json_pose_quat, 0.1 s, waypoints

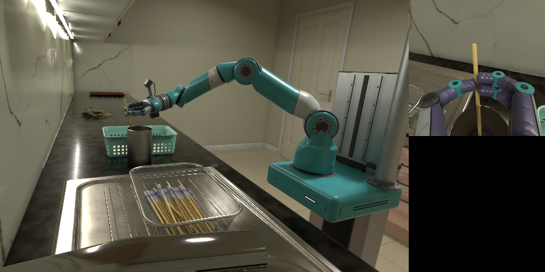R 644 -248 196, 92 33 -23, 34 -94 0, 0, tips 0 -7 108, 10 6 109, -10 7 109. Camera 759 627 344, -40 -88 -24, -91 40 6
{"arm": {"position": [0.644, -0.248, 0.196], "rotation": [0.106, -0.771, -0.135, -0.613], "gripper": 0.000, "thumb": [0.000, -0.007, 0.108], "index": [0.010, 0.006, 0.109], "middle": [-0.010, 0.007, 0.109]}}

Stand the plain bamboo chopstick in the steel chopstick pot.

{"arm": {"position": [0.645, -0.249, 0.193], "rotation": [0.106, -0.775, -0.136, -0.608], "gripper": 0.002, "thumb": [0.000, -0.009, 0.108], "index": [0.010, 0.008, 0.109], "middle": [-0.010, 0.008, 0.109]}}
